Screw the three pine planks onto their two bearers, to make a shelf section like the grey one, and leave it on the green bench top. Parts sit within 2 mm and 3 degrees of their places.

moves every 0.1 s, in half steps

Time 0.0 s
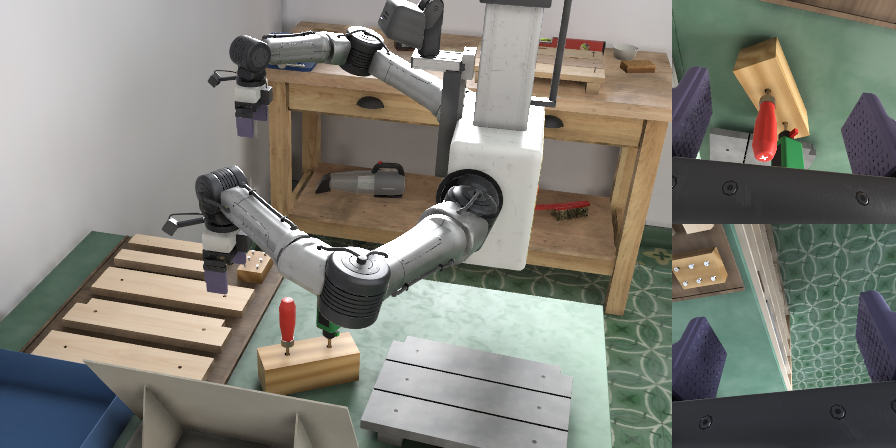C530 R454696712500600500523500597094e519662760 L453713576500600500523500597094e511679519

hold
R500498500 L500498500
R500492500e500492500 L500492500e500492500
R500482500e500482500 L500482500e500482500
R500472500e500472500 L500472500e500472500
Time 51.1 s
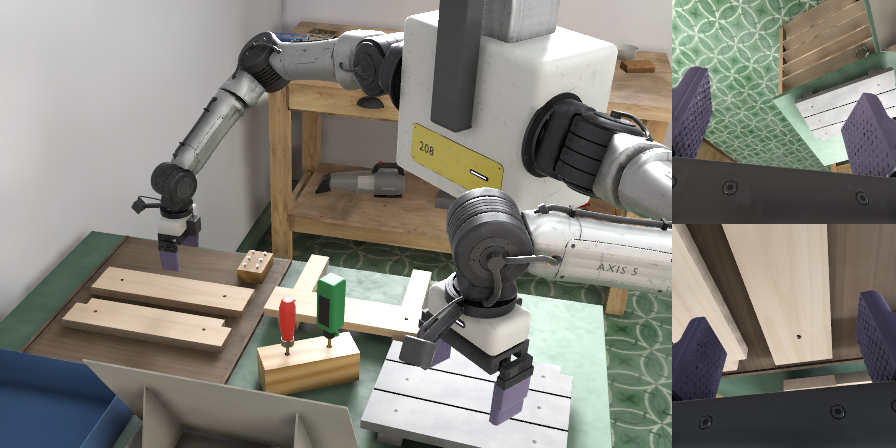C530 R417741638500600500524500597094e466644678 L539642418500600500440500580094e619609426

R468526508
R490524502
R496512500
hold
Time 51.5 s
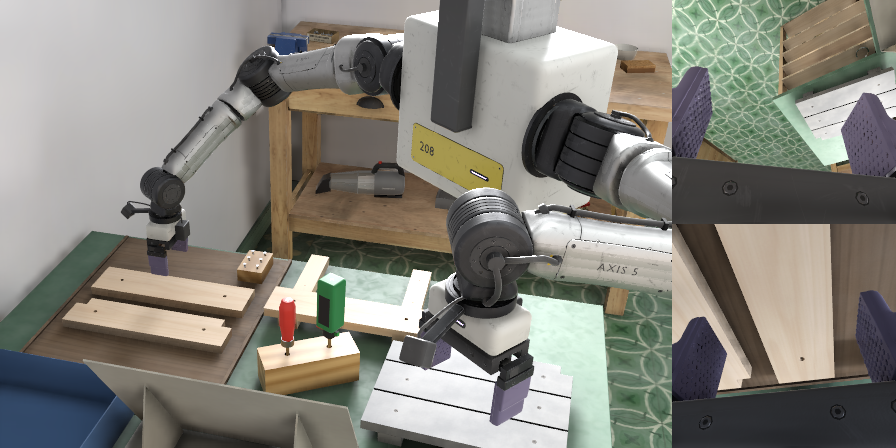C530 R413745639500600500524500597094e466650676 L539642418500600500440500580094e619609426

R500502500
hold
hold
hold
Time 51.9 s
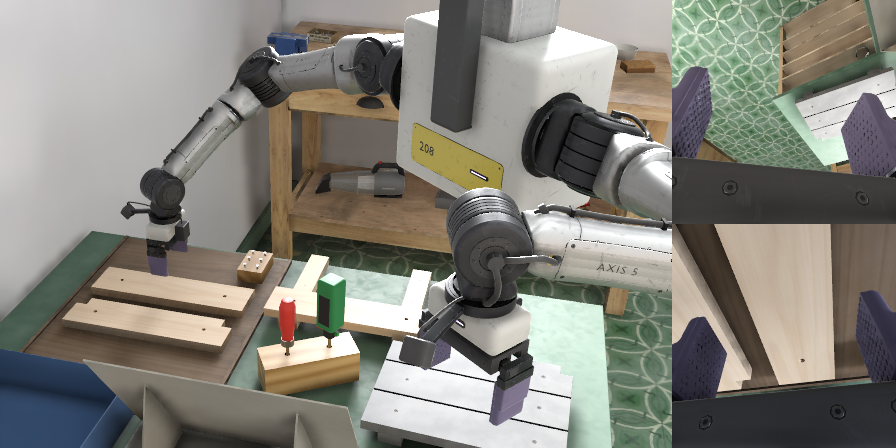C530 R412746639500600500524500597094e466650676 L539642418500600500440500580094e619609426

R500524500
R500548500500498500500
R502560499
R502560499
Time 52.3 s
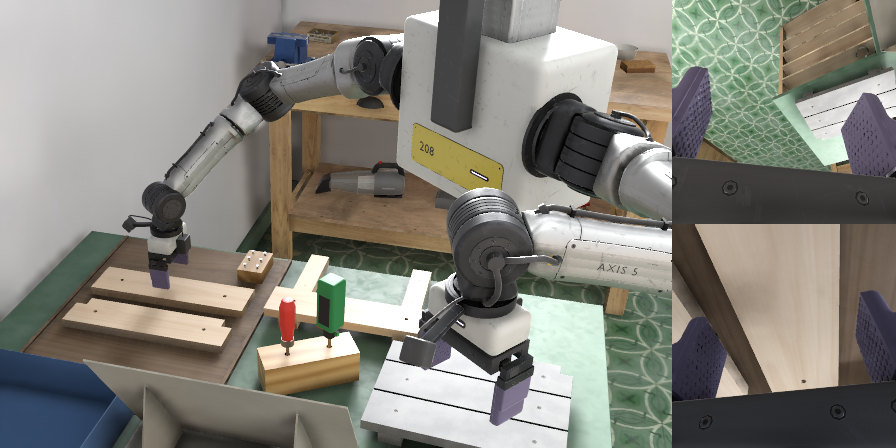C530 R412756639500600500523500597094e467657673 L539642418500600500440500580094e619609426

R500552500
R500542500
R500534500
R500530500
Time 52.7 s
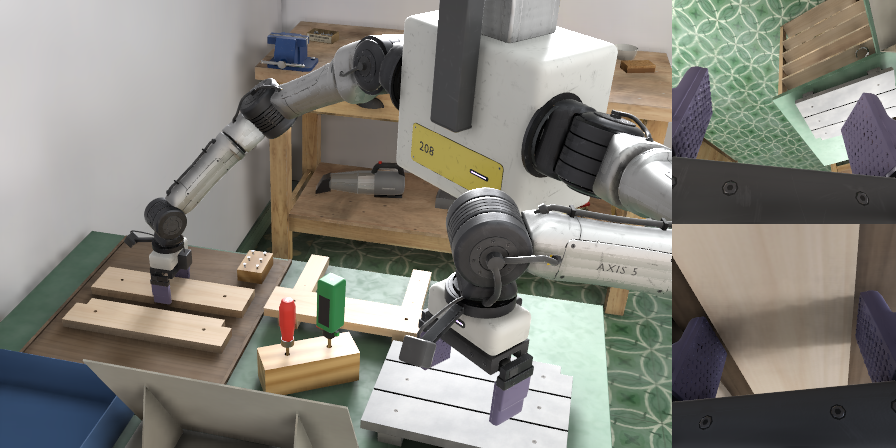C530 R412765639500600500523500597094e468665668 L539642418500600500440500580094e619609426

R500520500
hold
hold
hold
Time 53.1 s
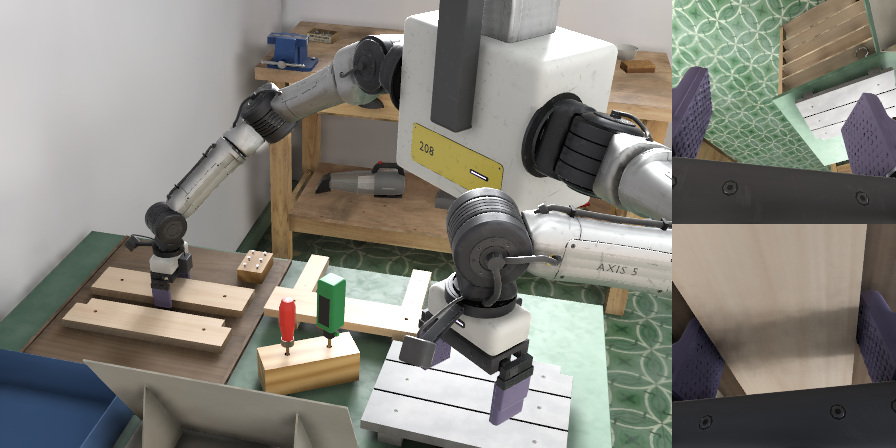C530 R412766639500600500524500597094e468667667 L539642418500600500440500580094e619609426

R500500500500500500460
R500500500500500500460
R500500500500500500460
hold
R500500500500500500460
